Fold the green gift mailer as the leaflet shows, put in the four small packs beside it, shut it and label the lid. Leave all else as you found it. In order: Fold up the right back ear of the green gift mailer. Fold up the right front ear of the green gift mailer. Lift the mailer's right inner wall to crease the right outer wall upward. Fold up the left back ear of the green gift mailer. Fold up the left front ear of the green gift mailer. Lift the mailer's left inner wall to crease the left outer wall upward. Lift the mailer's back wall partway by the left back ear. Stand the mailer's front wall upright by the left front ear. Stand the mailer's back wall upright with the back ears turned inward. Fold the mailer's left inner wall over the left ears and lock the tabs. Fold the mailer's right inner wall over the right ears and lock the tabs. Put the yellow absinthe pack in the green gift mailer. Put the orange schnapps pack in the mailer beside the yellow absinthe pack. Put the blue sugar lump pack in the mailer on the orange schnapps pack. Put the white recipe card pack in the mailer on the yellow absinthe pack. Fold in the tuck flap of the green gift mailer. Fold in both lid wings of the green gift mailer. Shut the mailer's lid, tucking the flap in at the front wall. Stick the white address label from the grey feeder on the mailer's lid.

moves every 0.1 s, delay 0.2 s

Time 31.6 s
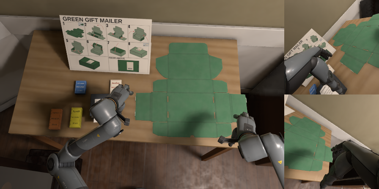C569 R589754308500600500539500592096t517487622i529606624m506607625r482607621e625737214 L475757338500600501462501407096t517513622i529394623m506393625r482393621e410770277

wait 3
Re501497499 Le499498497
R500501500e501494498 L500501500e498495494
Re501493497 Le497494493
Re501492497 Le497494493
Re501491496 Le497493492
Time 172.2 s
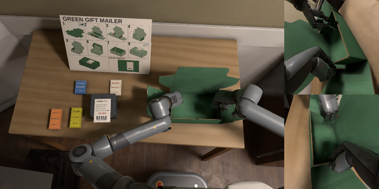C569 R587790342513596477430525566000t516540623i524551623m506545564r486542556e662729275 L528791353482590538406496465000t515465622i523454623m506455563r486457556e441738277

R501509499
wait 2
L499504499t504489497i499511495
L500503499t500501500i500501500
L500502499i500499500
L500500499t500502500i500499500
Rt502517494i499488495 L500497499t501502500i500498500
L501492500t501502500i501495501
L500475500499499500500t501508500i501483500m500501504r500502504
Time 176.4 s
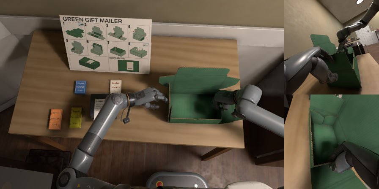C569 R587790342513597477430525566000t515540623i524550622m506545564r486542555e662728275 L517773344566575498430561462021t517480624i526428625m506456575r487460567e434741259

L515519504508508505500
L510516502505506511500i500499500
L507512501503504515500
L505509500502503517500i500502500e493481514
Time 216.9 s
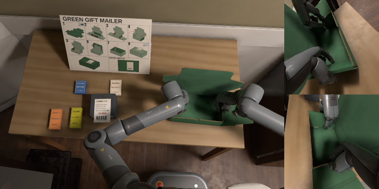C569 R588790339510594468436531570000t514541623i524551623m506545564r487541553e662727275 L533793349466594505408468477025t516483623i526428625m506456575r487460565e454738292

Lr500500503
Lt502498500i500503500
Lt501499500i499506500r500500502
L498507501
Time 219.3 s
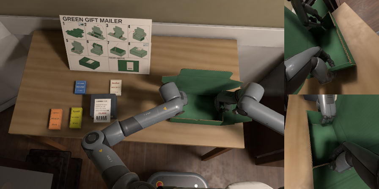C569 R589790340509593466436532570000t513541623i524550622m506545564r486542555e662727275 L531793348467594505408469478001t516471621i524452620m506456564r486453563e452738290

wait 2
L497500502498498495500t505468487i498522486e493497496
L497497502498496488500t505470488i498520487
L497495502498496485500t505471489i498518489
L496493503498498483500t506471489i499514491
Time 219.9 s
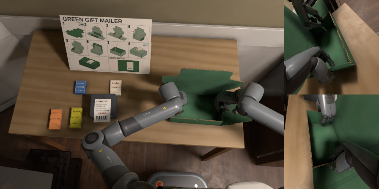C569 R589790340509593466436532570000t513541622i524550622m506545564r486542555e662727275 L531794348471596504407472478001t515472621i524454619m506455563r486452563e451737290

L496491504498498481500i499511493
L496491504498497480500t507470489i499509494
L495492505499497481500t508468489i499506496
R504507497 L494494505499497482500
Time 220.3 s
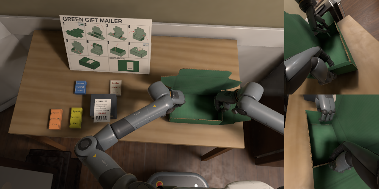C569 R588790340508593465436532570000t513542622i524551622m506545564r486542556e661728276 L531792347491600501403492478003t513476622i523459617m506454565r486451564e446738284

Rt506512495 L495497505499496487500t510465489i500505497
L496501505500496492500m500501498
L496502505
L496505504
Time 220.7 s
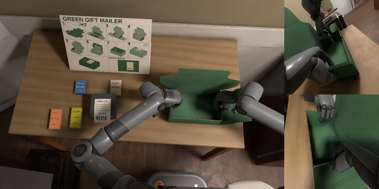C569 R588790340508593465436532570000t513543622i524552623m506545564r486542556e661728276 L531791347509600499403508478009t511481623i523457618m506454566r486451566e443739280

L496507504t511464489
L496508504i499505497
L496508504
Lt508464489i499510493
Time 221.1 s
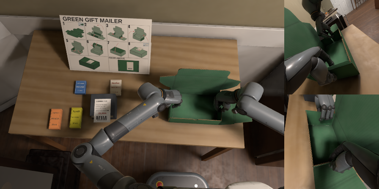C569 R588790340508593465436532570000t513543622i524552623m506545564r486543556e661728276 L532792347509600500403509478009t511481623i523458618m506453565r486451565e443739279

hold
hold
hold
hold
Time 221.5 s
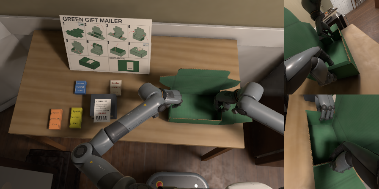C569 R588790340508593465436532570000t513544622i524553623m506545564r486543556e661728276 L532792347509600500403509478008t511481623i523459617m506453565r486451565e443739279

L497506504499497500500t509458485i499514490
L497506504499497506500t510456484i499515489
Rt506510497 L499505504500497509500
L500505504500497510500
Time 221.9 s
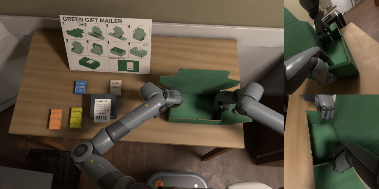C569 R588790340508593465436532570000t513543622i524552623m506545564r486543556e661728276 L531792347503600501403503478006t511480622i523461616m506454565r486451565e444739280

L500504503501498511500i499514489
L501504503501499512500t508461485
L501504502501499513500t508463485
L501504502501499512500i499517487
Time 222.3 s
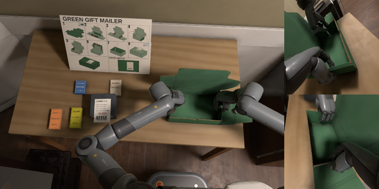C569 R588790340508593465436532570000t514543622i524552623m506545564r486542556e661728276 L531793348483598502404484476002t513475622i523459617m506455564r486453563e447738285

L501504501501499508500t508464486r500501499
Li499518487r500501499
hold
hold
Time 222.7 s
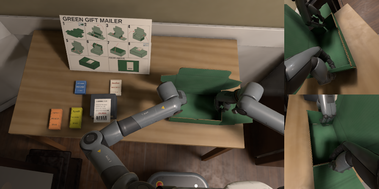C569 R588790340509593465436532570000t513542622i524551623m506545564r486542556e662728276 L531793348471596503407472475002t512474622i523457618m506455564r486454561e451737290

Lt508466487i498520485r500501499
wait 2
R503506498505500499500
R502505498511499499500 L500502501
R502503497514498500500t506513495i499489495
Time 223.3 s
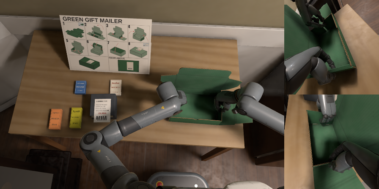C569 R588790340509594466436531570000t513542622i524551622m506545564r486542556e662728276 L531793348471596503407473475002t512474622i523457618m506455564r486454561e451737290

R503503497515496501500
R503503498511491504500
R502503499507486505500
R502504499503484506500
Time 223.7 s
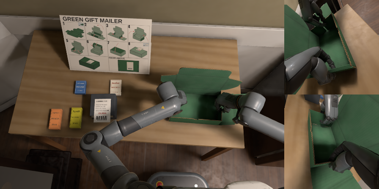C569 R588790340509599486432516572000t513542622i524551622m506545564r486543556e665728269 L531793348471596503407473475002t512474622i523457618m506455564r486454561e451737290

R502504500500483506500 L499502501
R503504500498483506500
R503504501496484507500
R503505501493487506500e495498512
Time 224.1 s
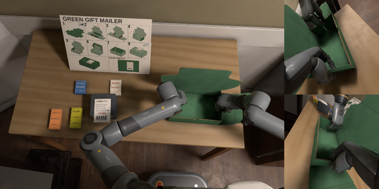C569 R588790340503600491416507554000t514541623i524552623m506545564r486543556e667725267 L531793348471596503407473475002t512474622i523457618m506455564r486454561e451737290

R502505501490491505500e493499515
R502505502489495503500e492504513
R502506501490498501500e492506511
R502507500492499500500t505513495i499486493
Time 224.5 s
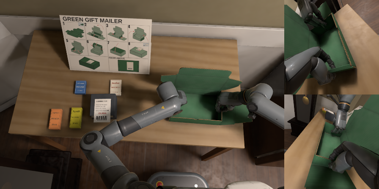C569 R588790340496598480408504540000t514541623i524553623m506545564r486543556e665723272 L531793348471596503407473475002t512474622i523457618m506455564r486454561e451737290

R502508500494500500500
R502508500495500500500 Li498521484
hold
hold
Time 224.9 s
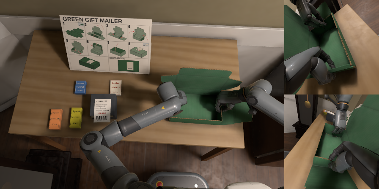C569 R588790340496597474408506538000t514541623i524553623m506545564r486542555e663724275 L531793348471596503407473475002t512474622i523457618m506455564r486454561e451737290

R503509500 Lt506475493i499516489
Lt502491499i500506497r500501500
Lt500501500i500499500r500500501
R503509500496500500500 L498503503t500501500r500499500
L498502503t500501499i500498500r500499500
R503509500496501500500 L497502503500500503500t500502500i500498501r500500499
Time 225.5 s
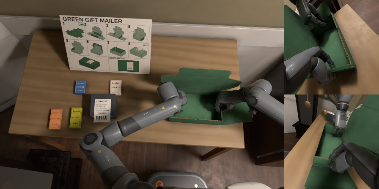C569 R588790340496597474408506538000t514541623i524553623m506545564r486542554e663725275 L531793348471596503407472475004t511476622i523456618m506455564r486454562e451737290

L497501503500500503500t501505500i501490502m500501502r500501500
L496500503500500503500t504507501i502478505m500501505r500505502
Rt504514495i499488495 L496499504500500504500t504504501i502472505m500500506r501507504
L495498504500499504500t503500501i502474504m500500506r501507504
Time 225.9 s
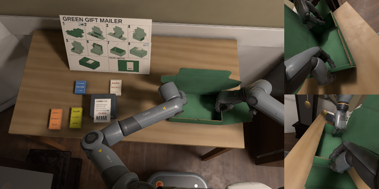C569 R588790340495597475408506538000t514541623i524553623m506545564r486542555e663725275 L530793348467594503408469475008t511478622i524452619m506455564r486453562e452737291

L495497503500499502500t502498501i502481502m500500506r500504502
L495496503i501489501m500501505r500504503
L496495503499499496500i500496501
L498494502499499492500i500502500
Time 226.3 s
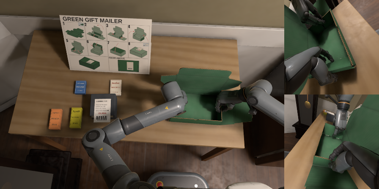C569 R588790340495597474408506538000t514542622i524554624m506545564r486542555e663725275 L530792348462593504410464475027t515481623i527420625m506456572r487459567e452736292

L501495502498500489500t501499500i500506500r500501501
L504496502498500488500i499508500r500499499
R503509500 L505499502499500491500i499508500r500498498
L505500502500500494500i499508500
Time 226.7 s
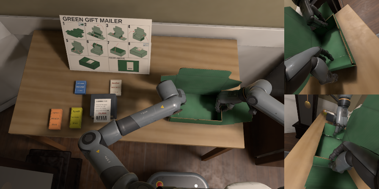C569 R588790340495597474408506538000t514542622i524553624m506545564r486542555e663725275 L529789349471596503407473475027t516480623i527417625m506456575r487462569e449735290

Li499507499
Lt501489498i499511498m500500499r500499499
R504509500 Lt502475494i498521494m500500497r500500497
Lt503470491i498524492
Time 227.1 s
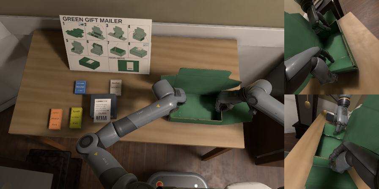C569 R588790340495596474408506538000t514542622i524553624m506545564r486542555e663725275 L531788349481598503405482475023t517481623i526425625m506456575r487460567e448736288

Lt501483496i499510497m500500497r500500497
Lt501491498i500504500m500500497r500500497
R501504499 Lt500497500i500497502m500500497r500500497
R501502499499504500500 Lt501499500i501496502m500500497r500500497
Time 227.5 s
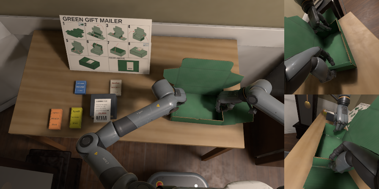C569 R589791340495596472408507539000t514542622i524553624m506545564r486543556e663725275 L531788349481598502405482475003t517468621i525440622m506456571r487460564e448736288

R501500499499508501500 Lt500501500i500495501m500500497r500500497
R502498498499510502500 Lt500502501i500496501m500500497r500499498
R501496497499511503500 Lt500500501i500499501m500500499r500498499
R501496497498512503500 Lm500500501r500499501
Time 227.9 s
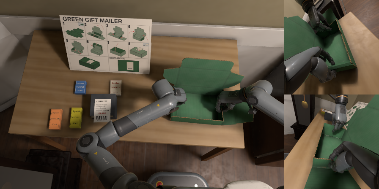C569 R589791340493596471410507544000t514542622i524553624m506545564r486543556e664724274 L531788349481598502405482475007t517470622i525435624m506456568r487460560e448736288

R500497498498511503500 Lt500499500m500500503r500500503
R500499499499507502500 L499501500m500500504
Lr500500503
Lm500500503
